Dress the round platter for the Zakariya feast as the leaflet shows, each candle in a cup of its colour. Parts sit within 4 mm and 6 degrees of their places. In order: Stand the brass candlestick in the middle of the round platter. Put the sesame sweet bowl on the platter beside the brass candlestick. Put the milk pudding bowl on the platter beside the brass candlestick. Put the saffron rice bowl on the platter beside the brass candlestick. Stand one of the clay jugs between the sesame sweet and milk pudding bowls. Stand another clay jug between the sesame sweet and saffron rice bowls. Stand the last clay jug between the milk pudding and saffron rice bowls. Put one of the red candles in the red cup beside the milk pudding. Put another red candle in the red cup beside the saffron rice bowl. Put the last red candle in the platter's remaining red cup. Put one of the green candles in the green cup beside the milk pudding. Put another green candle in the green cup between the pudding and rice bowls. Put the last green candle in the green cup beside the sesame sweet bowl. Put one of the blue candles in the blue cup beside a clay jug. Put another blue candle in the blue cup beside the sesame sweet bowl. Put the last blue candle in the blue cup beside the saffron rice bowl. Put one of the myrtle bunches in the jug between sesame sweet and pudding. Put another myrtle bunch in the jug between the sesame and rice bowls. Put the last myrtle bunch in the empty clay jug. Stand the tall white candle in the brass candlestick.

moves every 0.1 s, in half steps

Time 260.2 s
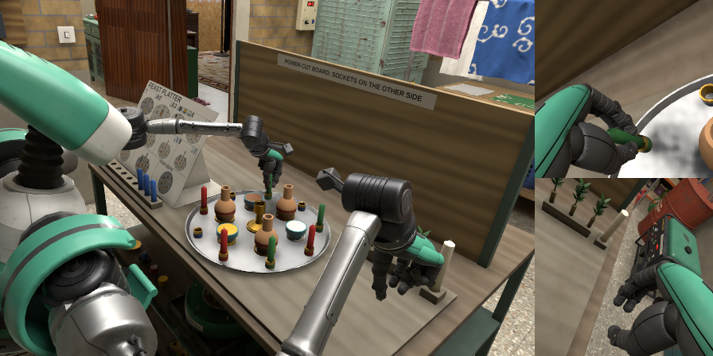C527 R556603369500600500583500556023t515528624i524566625m506566625r490540566l478539559e494598296 L512639516496600502447499415007t516465624i524445625m507442625r490457556l478458551e415594497

Lt500501500i500499500m500499500
Lt500501500i500498500
L498500500t500502500i499498500m500498500
L498498500t500502500i499497500m500498500
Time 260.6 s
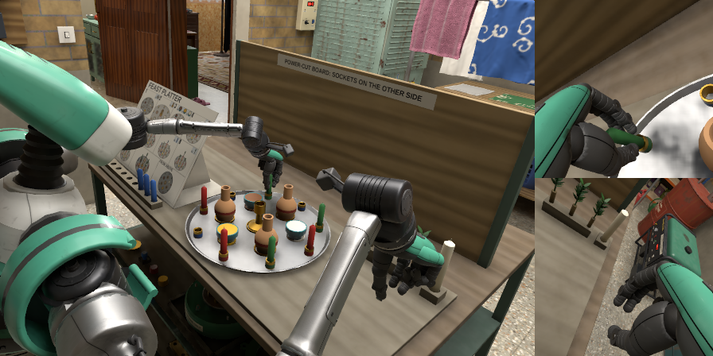C527 R556603369500600500583500556023t515528624i524566625m506566625r490540566l478539559e494598296 L512639516496600503448500414011t516468624i524443625m507440626r490457556l478458551e415594497

L500484500t500505500i500493500m500494500r500501501l500501501
L500466500498502500500t500507500i500490500m500492500r500503503
L500450500500504500500t500505500i500492500m500494500r500502506l501502505
L498442500500506500500t499500500i500498500m500499500r500501504l501501503
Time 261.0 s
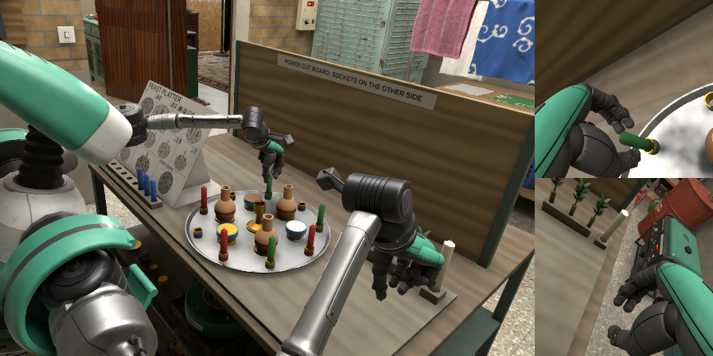C527 R556603369500600500583500556023t515528624i524566625m506566625r490540566l478539559e494598296 L512631516496600503446500416026t515474624i523433625m507433626r490460560l478460554e415591496

L496440497500510500500t500501500i500498500m499499500r500500503l501501506e494470499
L492440497500512500500r500500502e488470502
L478444488498512500500l500501504e476476510
L461454477498514500500t500501500r500500502l500500502
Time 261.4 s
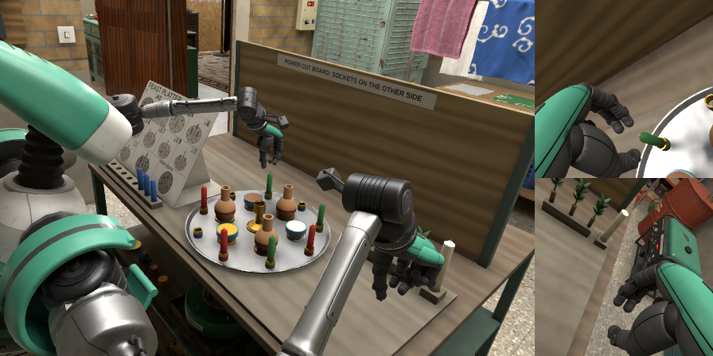C527 R556603369500600500583500556023t515528624i524566625m506566625r490540566l478539559e494598296 L509619514496600502439499421027t515474624i524432625m506432626r490460563l478461559e412586497

L439462465500518500500r500500502
L420476456498524500500r500500502
L411486450498528500500r500500502e407502535
L407494450498532502500e404504528
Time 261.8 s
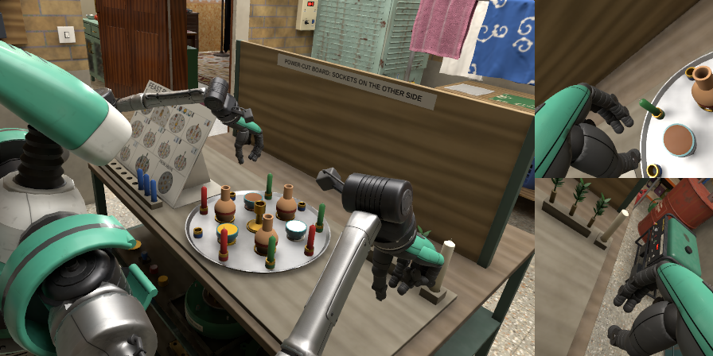C527 R556603369500600500583500556023t515528624i524566625m506566625r490540566l478539559e494598296 L495614506497600503428500431027t515474624i524432625m506432626r490460565l478461559e396585505

L407498450498536502500
L407500452496536499500
L406500458496536501500
L405500462496538501500
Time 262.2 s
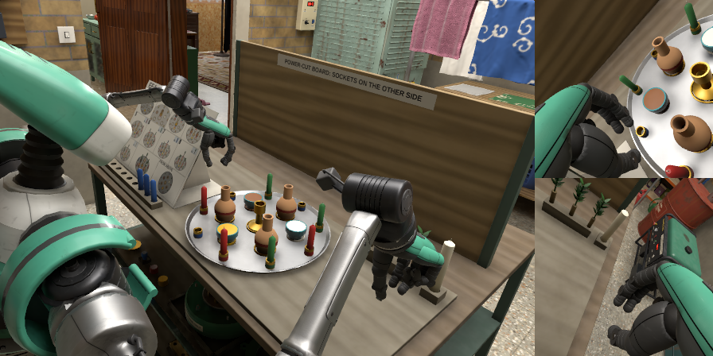C527 R556603369500600500583500556023t515528624i524566625m506566625r490540566l478539559e494598296 L472614495499600502411500455027t515474624i524432625m506432626r490460566l478461559e375589508

L402500469496536501500
L398500479498534502500
L394500492498534502500
L394502504496530501500
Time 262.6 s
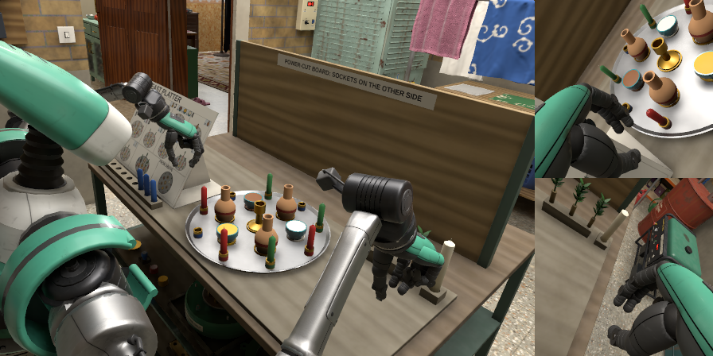C527 R556603369500600500583500556023t515528624i524566625m506566625r490540566l478539559e494598296 L450614492499600501402499479027t515474624i524432625m506432626r490460566l478461559e351593505

L400508514496526501500
L410516517498522500500
L428530516498518500500
L449542512498514502500
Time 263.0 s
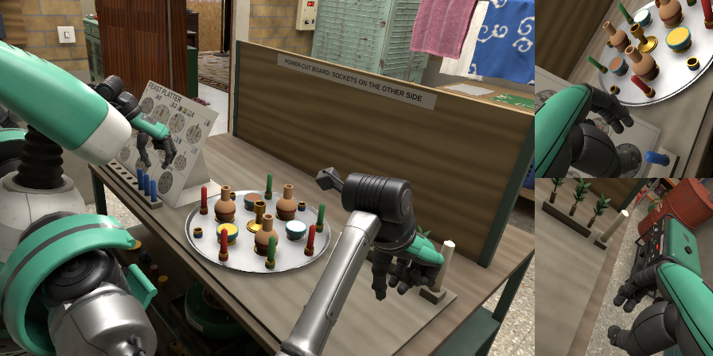C527 R556602369500600500583500556023t515528624i524566625m506566625r490540566l478539559e494598296 L432618495500600500400500494027t515474624i524432625m506432626r490460566l478461559e330596494

L470542507498510502500
L487534504500506500500
L496520501500504500500
hold
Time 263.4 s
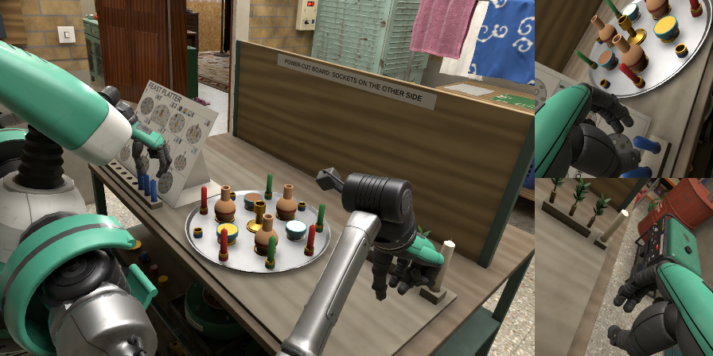C527 R556603369500600500583500556023t515528624i524566625m506566625r490540566l478539559e494598296 L429625496500600500400500499027t515474624i524432625m506432626r490460566l478461559e325597489

L500500500
hold
L500502500
L500510500
L500520500
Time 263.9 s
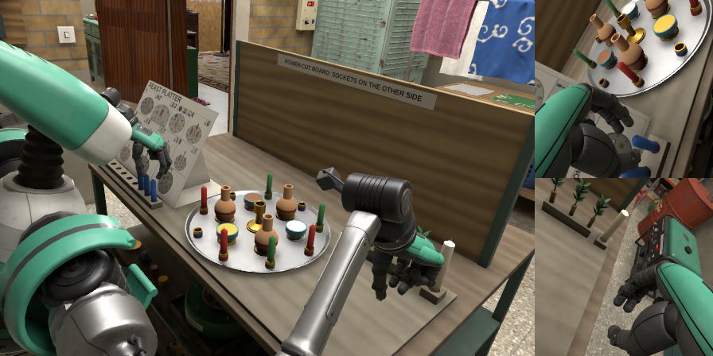C527 R556603369500600500583500556023t515528624i524566625m506566625r490540566l478539559e494598296 L429626496500600500400500499027t515474624i524432625m506432626r490460566l478461559e324597489

L500532500
L500540500498498502500t500497500i500503500m500504500e494506497
L500542500t500495500i500505500m500506500e492510497
L500542500t500495500i500505500
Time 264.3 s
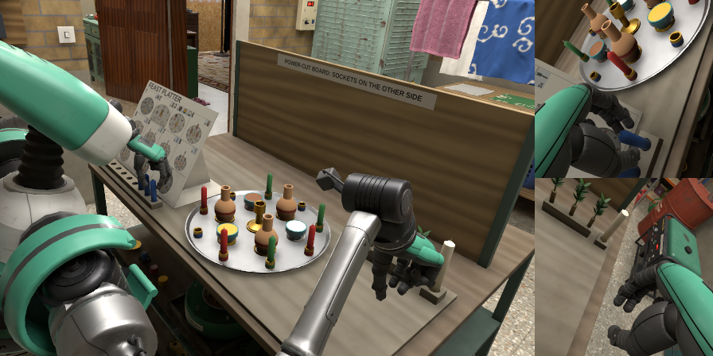C527 R556603369500600500583500556023t515528624i524566625m506566625r490540566l478539559e494598296 L429634496499600499400499498023t515472624i524434625m506435626r490460566l478461559e324598488

L500534500t500495500i500505500m500506500
L500524500t500496500i500505500m500506500
L500510500t500496500i500505500m500506500
Lt500496500i500505500m500506499
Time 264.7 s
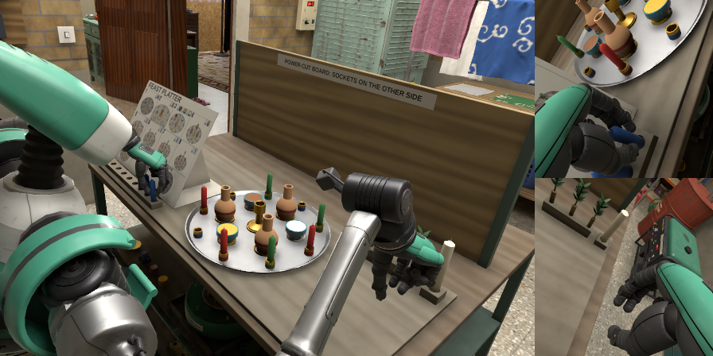C527 R556603369500600500583500556023t515528624i524566625m506566625r490540566l478539559e494598296 L430639496499600499400499498011t515467625i524441626m506442626r490460566l478461559e323599488

L498500500t499500500i500506500m500501499
Lt500496499i500502499m500502499
L500498500t501489496i499504498m500505498r500500498l501500498
L500484500t502482494i498505497m500507497r500500497
